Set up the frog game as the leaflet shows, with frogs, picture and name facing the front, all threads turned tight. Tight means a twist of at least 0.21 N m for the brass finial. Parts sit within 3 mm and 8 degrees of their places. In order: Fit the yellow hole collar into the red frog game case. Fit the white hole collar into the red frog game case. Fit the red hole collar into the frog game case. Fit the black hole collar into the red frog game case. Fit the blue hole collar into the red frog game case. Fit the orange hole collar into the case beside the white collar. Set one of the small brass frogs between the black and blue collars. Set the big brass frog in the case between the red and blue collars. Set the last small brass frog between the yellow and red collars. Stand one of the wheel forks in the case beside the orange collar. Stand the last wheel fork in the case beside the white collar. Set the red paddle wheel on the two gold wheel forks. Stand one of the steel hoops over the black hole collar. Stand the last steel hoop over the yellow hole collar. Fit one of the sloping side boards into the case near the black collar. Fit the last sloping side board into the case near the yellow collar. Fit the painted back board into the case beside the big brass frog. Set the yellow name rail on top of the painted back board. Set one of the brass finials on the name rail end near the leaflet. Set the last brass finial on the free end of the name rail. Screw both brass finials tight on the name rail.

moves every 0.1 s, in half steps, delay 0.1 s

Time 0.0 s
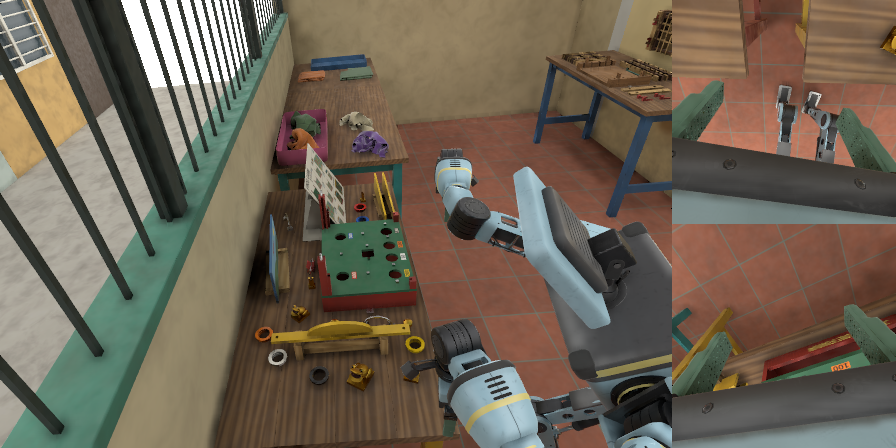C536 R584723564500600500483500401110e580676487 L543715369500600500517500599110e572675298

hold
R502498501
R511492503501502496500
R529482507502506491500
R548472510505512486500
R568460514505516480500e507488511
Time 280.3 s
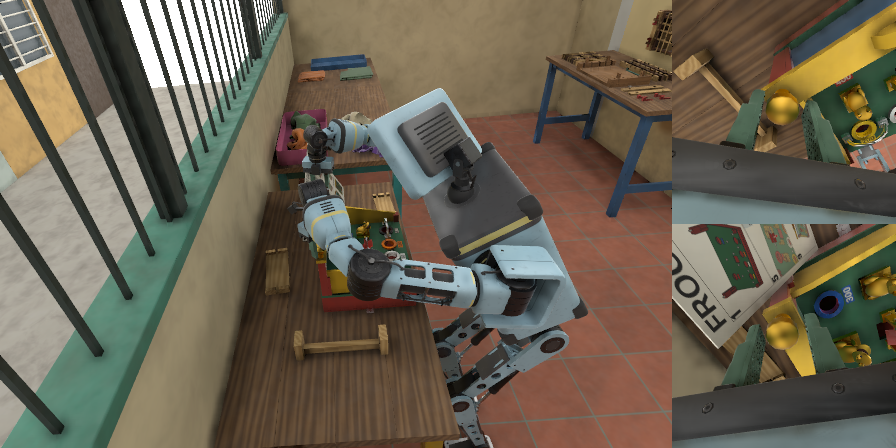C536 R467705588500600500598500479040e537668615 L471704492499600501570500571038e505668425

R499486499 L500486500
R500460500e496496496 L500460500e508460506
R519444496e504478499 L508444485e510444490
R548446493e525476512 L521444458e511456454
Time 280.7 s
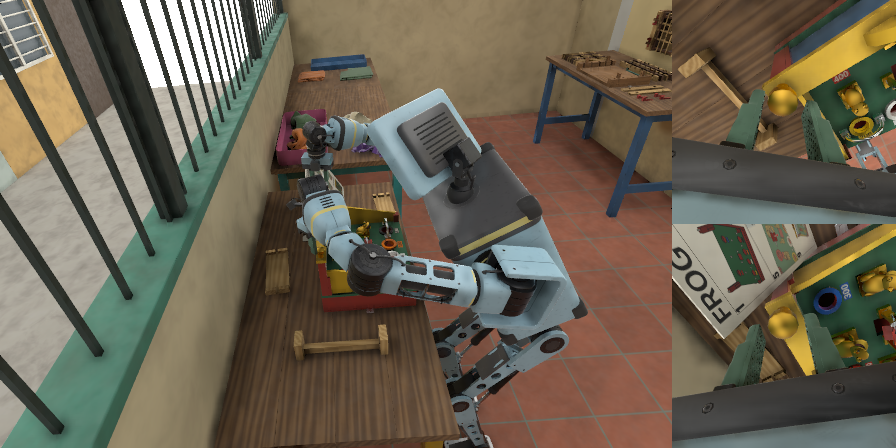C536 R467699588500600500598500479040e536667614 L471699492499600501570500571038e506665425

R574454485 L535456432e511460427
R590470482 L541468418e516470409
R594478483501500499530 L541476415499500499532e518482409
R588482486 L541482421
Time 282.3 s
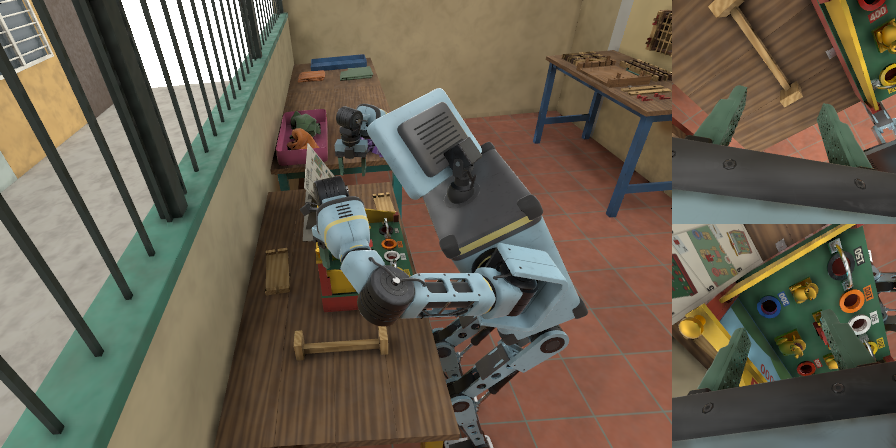C536 R499688582500600500598500479070e553667624 L485687463500600500570500571070e513655394

hold
hold
hold
hold
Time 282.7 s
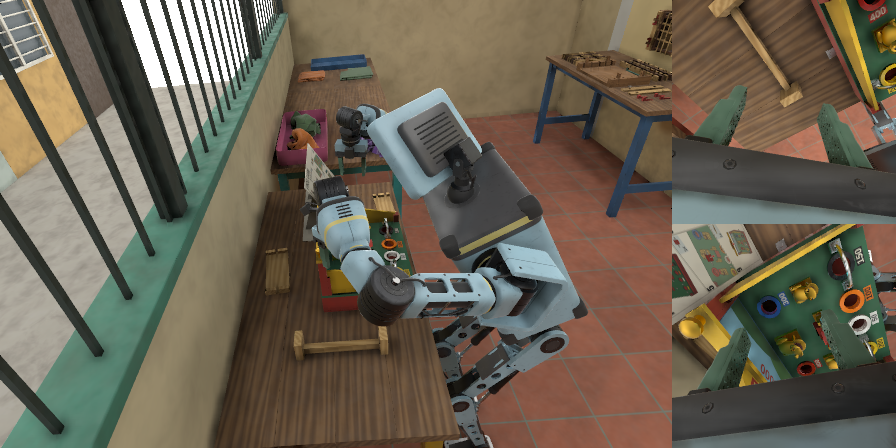C536 R499688582500600500598500479070e553667624 L485687463500600500570500571070e513655394

done
